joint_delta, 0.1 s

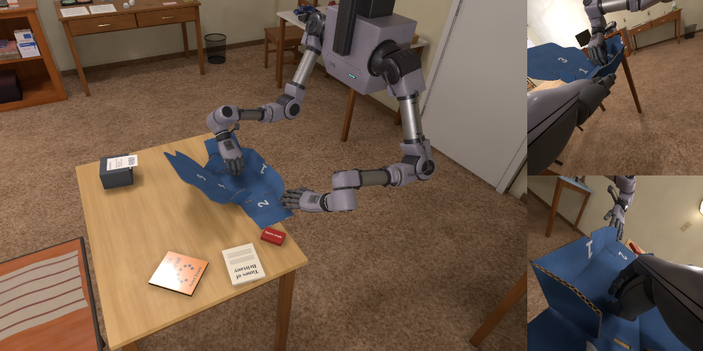R joints 26 -10 79 37 -101 -80, 511 -56 780, -1 15 -99, -5 99 15, 11, tips 14 34 124, 22 60 125, 5 60 125, -12 61 122, -31 61 109. L joints -10 30 111 73 -76 -44, 356 246 756, -14 -29 -95, -55 82 -17, 29, tips 56 -104 74, 30 -143 97, 5 -153 102, -20 -145 97, -44 -122 85. Torso joints 422. Base. Camera 970 992 1702, -38 -67 -64, -88 47 2

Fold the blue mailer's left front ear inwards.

R496505486507512489516t495484502i500500500m500500500r500501500l500500500 L611460424497371503501t500500500i500500500m500499499r500500500l500500500 T499 B500500500
